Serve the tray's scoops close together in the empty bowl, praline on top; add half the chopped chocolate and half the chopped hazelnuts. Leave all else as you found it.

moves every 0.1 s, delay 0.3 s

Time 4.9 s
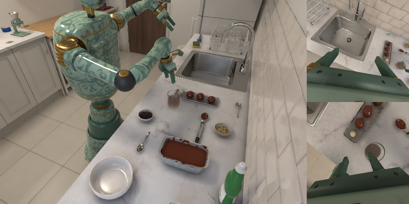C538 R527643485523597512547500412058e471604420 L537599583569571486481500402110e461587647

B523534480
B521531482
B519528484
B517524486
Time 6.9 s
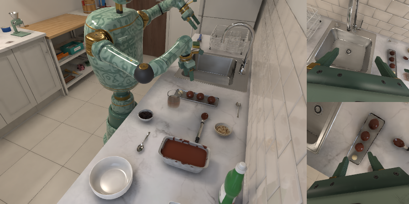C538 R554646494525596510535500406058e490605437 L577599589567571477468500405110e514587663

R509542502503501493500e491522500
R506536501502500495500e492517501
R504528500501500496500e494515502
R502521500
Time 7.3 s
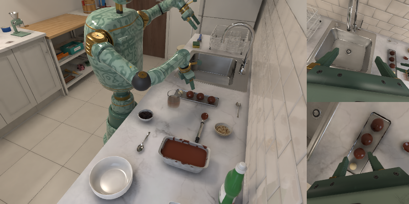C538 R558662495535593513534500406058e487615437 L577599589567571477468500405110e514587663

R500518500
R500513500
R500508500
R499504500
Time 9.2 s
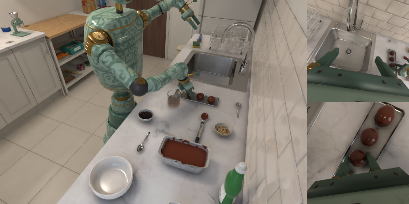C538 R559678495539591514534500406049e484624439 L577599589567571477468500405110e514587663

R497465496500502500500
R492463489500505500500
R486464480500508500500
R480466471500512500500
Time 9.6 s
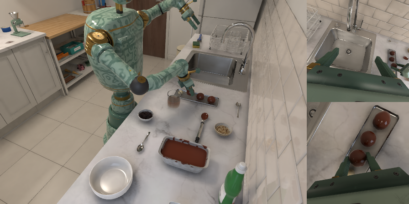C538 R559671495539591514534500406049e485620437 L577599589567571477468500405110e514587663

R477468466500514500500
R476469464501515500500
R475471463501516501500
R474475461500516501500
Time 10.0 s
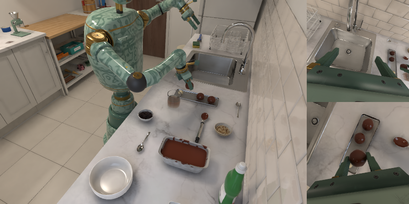C538 R554655486541591509523499403049e481612429 L577599589567571477468500405110e514587663

R473480461500516501500
R472484460500517500500
R472488459500517500500
R472493458500518501500
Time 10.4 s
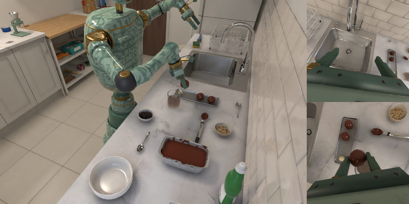C538 R543643471542591500500500400049e471604418 L577599589567571477468500405110e514587663

R471496458500518501500
R470498458499518500500
R470500457499518500500
R470500457500518501500
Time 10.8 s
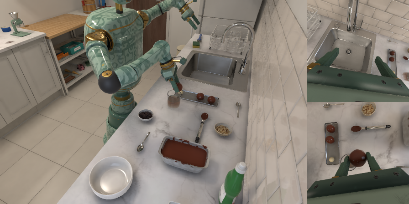C538 R531638453541591490475501403049e456600410 L577599588567571477468500405110e514587663

R470500458500518501500
R470500458500518500500
R470500458500518500500
R470500459500517500500
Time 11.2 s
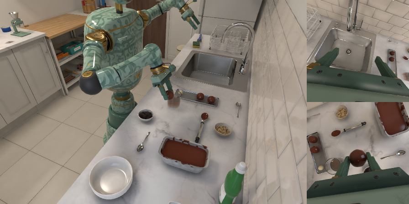C538 R519637435536591479450500413049e439598406 L577599588567571477468500405110e514587663

R470500459500517500500
R470499458500518500500
R470500459500518501500
R470501459499518501500
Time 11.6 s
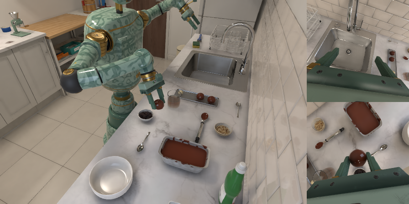C538 R506637416530591471429501429049e423596405 L577599588567571477468500405110e514587663

R470502459499517500500
R469503459500517500500
R469504460500518500500
R470506460500518500500
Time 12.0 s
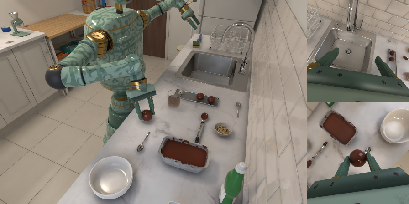C538 R493638398521591464413500451049e410593407 L577599588567571477468500405110e514587663

R470508460499517500500
R470509460499517500500
R469510460500518500500
R469511460500518500500
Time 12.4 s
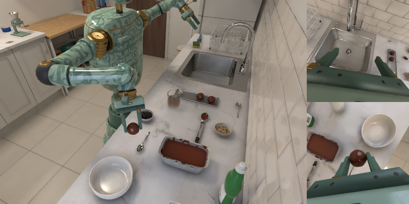C538 R480640380511591460403501476049e402590410 L577599589567571477468500405110e514587663

R471511462500517501500
R477508470499513501500
R485505480499508500500
R492502490499505500500
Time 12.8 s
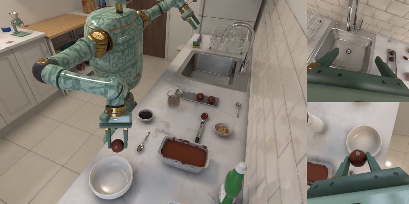C538 R467644363500591459400501502049e399589411 L577599588567571477468500405110e514587663

R497501496
hold
hold
hold
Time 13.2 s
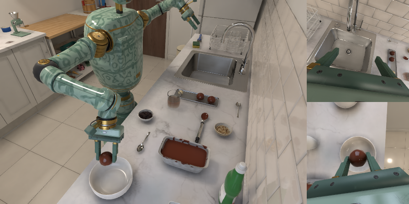C538 R459647353493591459401500517049e400589410 L577599588567571477468500405110e514587663

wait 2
R499509496
R499521491
R499534485
R499541482
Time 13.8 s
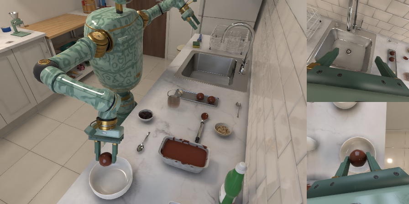C538 R459647352493591459401500517049e400589410 L577599588567571477468500405110e514587663

R499541484
R499536490500500499500
R499529495
R499523499
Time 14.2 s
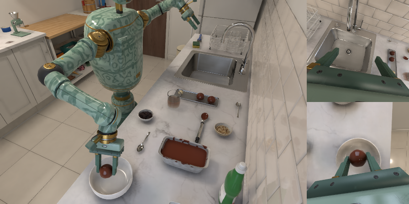C538 R459661347493591459401500517049e404593409 L577599588567571477468500405110e514587663

R500515500
R500508500500500500506
hold
R499501501
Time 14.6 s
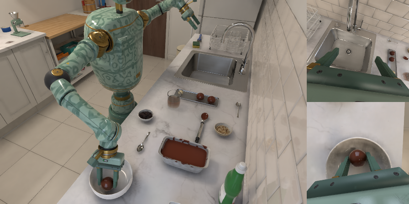C538 R458675344493591459401500517049e409597408 L577599588567571477468500405110e514587663

hold
R500500500
hold
hold
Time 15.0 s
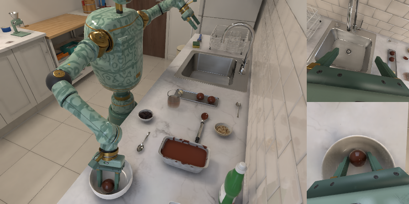C538 R458677344493591459401500517055e409598408 L577599588567571477468500405110e514587663

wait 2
R500491500
R500481500
R499470501
R500463502
R505464508500497501500
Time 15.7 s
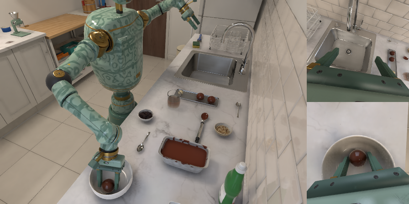C538 R459676344493591459401500517055e409598408 L577599588567571477468500405110e514587663

R512468515500494501500
R522475526500489500500
R530481536500484500500
R534485541500482500500
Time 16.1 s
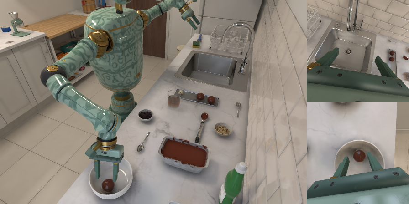C538 R459662345494591459401500515055e405594408 L577599589567571477468500405110e514587663

R535487542500482500500
R535490543500482500500
R535492544500481500500
R536494544501481500500
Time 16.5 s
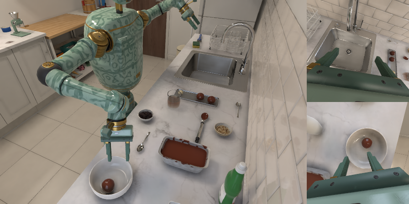C538 R471652359502591458400500494055e403591409 L577599589567571477468500405110e514587663

R536496544501481500500
R536498544500481499500e519504494
R535500544500482499500e522503495
R535499545500481500500e526508496
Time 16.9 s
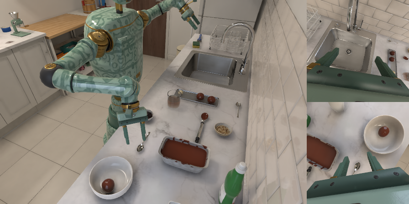C538 R486648378514591460406500467055e407593408 L577599589567571477468500405110e514587663

R535500545501481500500e528509496
R535500544501481500500e530509497
R535500544500481500503
R535500545500482500500
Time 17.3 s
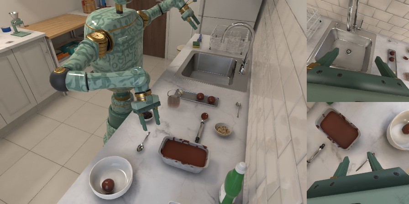C538 R502648398524590465419499442055e416596406 L577599589567571477468500405110e514587663

R535500546500481499500
R534499545500481499500
R534499544500481500500
R534501545500481500500
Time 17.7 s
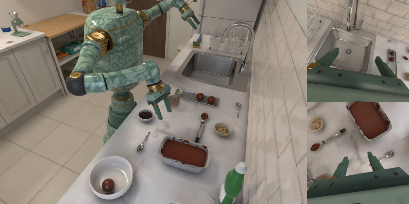C538 R517648417533591474438499421058e431600405 L577599588567571477468500405110e514587663

R534502546501481500500
R534503545501482499500
R533504545500482499500
R533506544500482500500
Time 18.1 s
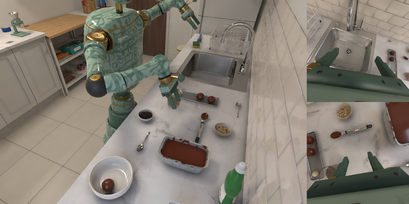C538 R532648437539591484463499407058e448603408 L577599589567571477468500405110e514587663

R533508544500481500500
R533510545500481499500
R532511545500482499500
R532512545500481499500
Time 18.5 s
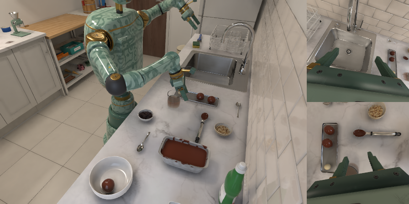C538 R547650456542591496490500400058e466606416 L577599589567571477468500405110e514587663

R532512543500482499500
R525510533500486499500
R516506522501491499500
R508503511501495500500
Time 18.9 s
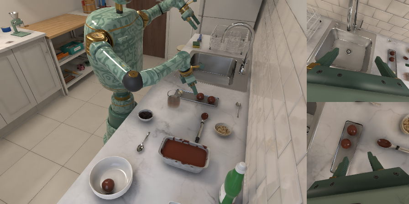C538 R561655476542591507519499402058e481609428 L577599589567571477468500405110e514587663

R503501504500498500500
R501500501
hold
hold
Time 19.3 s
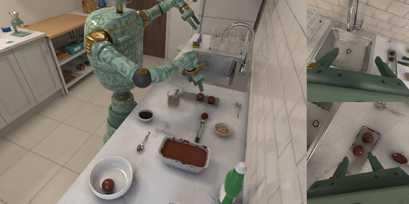C538 R569658487540591514534500406058e488611436 L577599589567571477468500405110e514587663

hold
hold
hold
R499499500
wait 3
R503505501500497500500
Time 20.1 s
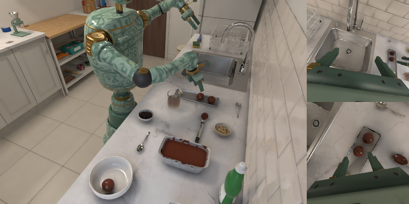C538 R569658488540590514534500406058e489611437 L577599589567571477468500405110e514587663

R506512502500494500500
R509520504500490500500
R512525505500488500500
R509525504500491500500
R505521503501495499500
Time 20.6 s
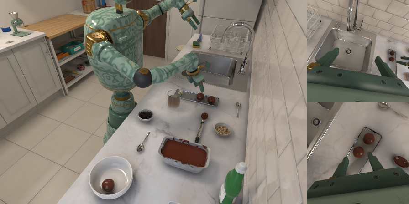C538 R571661488539591516538500408058e489612438 L577599589567571477468500405110e514587663

R502518501
R500515500
R499512500
R500508500
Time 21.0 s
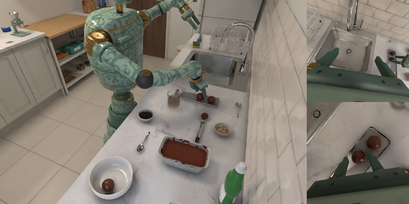C538 R574671490537590521550500413058e491617443 L577599589567571477468500405110e514587663

R500504500
hold
hold
R499499500500500500497
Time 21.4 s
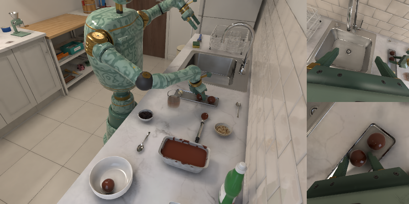C538 R575677490537590522550500414058e490620444 L577599589567571477468500405110e514587663

R499500500500500500496
R500500500500500500497
hold
R500499500500500500497
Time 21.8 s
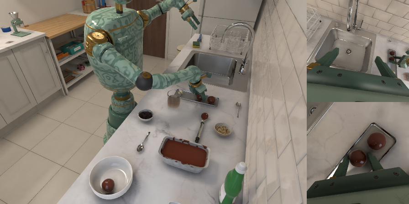C538 R575677490537590522550500414055e490620444 L577599589567571477468500405110e514587663

hold
R499499500500500500497
hold
hold
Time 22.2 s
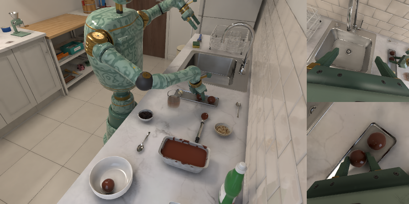C538 R575677490537590522550500414049e490620444 L577599589567571477468500405110e514587663

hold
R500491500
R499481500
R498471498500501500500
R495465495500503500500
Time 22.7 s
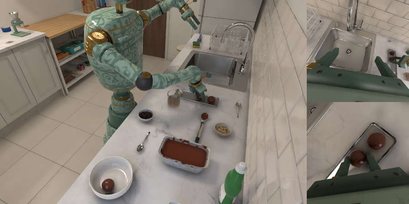C538 R575677490537590522550500414049e490620444 L577599589567571477468500405110e514587663

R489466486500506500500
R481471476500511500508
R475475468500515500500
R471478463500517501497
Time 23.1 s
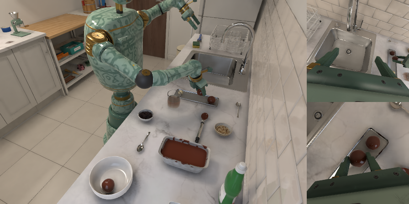C538 R574666489538590521549500413050e490614440 L577599589567571477468500405110e514587663

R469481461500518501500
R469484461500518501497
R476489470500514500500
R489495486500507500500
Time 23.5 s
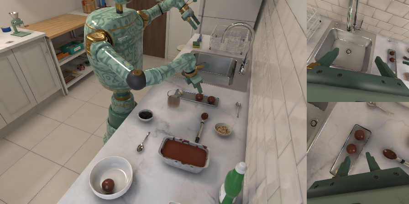C538 R564655476541590513530500404044e481608428 L577599588567571477468500405110e514587663

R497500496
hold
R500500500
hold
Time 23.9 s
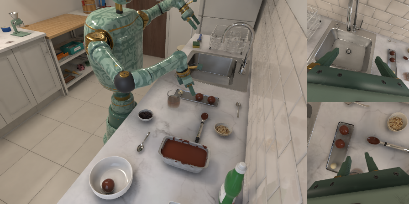C538 R554650464543590505510500401041e472606419 L577599588567571477468500405110e514587663

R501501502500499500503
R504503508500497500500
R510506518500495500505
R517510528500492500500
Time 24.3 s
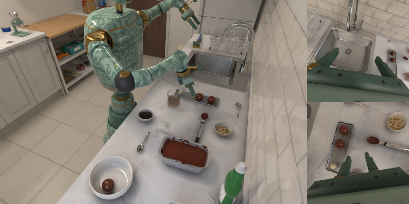C538 R555650463543590504510500401041e472605419 L577599588567571477468500405110e514587663

R521513535500489500506
R522513538500488500500
R519512534500490500503
R514509525500492499500
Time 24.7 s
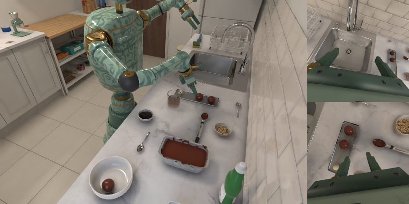C538 R559653471542590508518500402050e477607424 L577599588567571477468500405110e514587663

R509505515500495499500
R504502507500498500500
hold
R500500501
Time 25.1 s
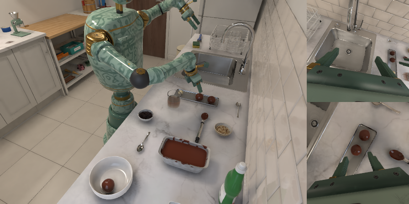C538 R567658485540590514533500405059e486610434 L577599589567571477468500405110e514587663

hold
hold
R504509502
R509520504
R511528505
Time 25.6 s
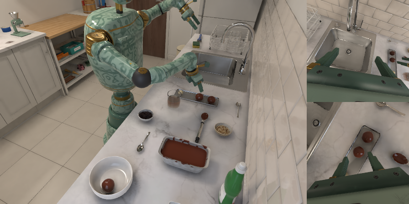C538 R568659487540590515534500406059e488610436 L577599589567571477468500405110e514587663

R510530503
R505527502
R501521501
R500515500
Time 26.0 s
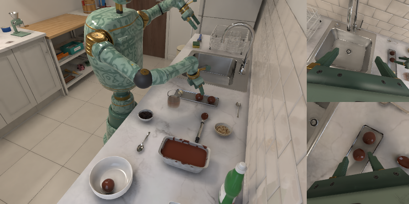C538 R572666488540591515534500406059e489614439 L577599589567571477468500405110e514587663

R499510499
R499504500
hold
hold
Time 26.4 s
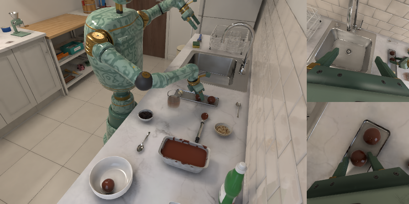C538 R573676489540591515534500406059e490619443 L577599589567571477468500405110e514587663

R500500500500500500497
R500500500500500500496
R500500500500499499497
hold
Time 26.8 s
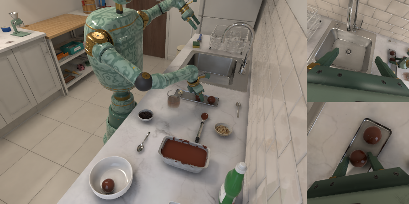C538 R573677489540590515534500406059e489620443 L577599589567571477468500405110e514587663

R499500500500500500497
hold
R499500500500500500497
hold
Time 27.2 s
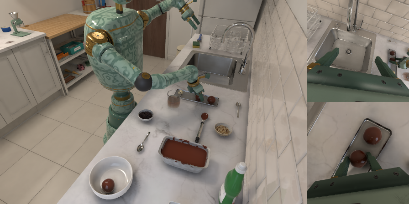C538 R573678489541590515535500406053e489620443 L577599589567571477468500405110e514587663

hold
hold
R500491500
R500481500
R498471498500501500500
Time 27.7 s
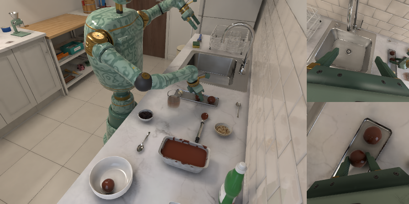C538 R573678489541590515535500406048e489620443 L577599589567571477468500405110e514587663

R495465494500503500500
R489465485500507500500
R481469476500510500500
R474474467500514501500
